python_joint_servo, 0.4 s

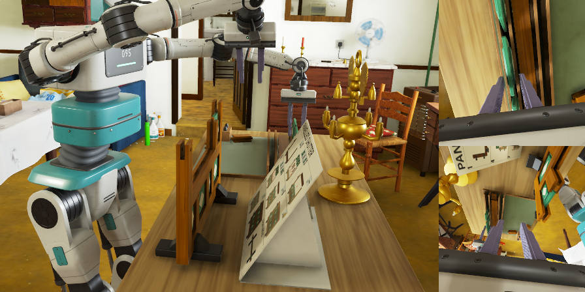R joints 111 13 -91 56 -47 86 120, 524 36 361, -12 53 -84, -96 -29 -4, 38. L joints 95 48 -121 35 -59 77 -92, 558 534 85, 3 -10 -99, -96 -27 -1, 36. Torso joints 387. Base. Camera 914 -1184 546, -35 89 -29, 93 37 3
right.servo_j([1.934, 0.228, -1.593, 0.980, -0.819, 1.494, 2.087])
right.gripper.move(0.038)
left.servo_j([1.656, 0.833, -2.112, 0.613, -1.034, 1.346, -1.605])
left.gripper.move(0.036)
torso.move(0.387)
base.move(0.000, 0.000, 0.000)

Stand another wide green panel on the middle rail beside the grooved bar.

left.servo_j([1.656, 0.833, -2.113, 0.614, -1.035, 1.346, -1.604])
left.gripper.move(0.000)
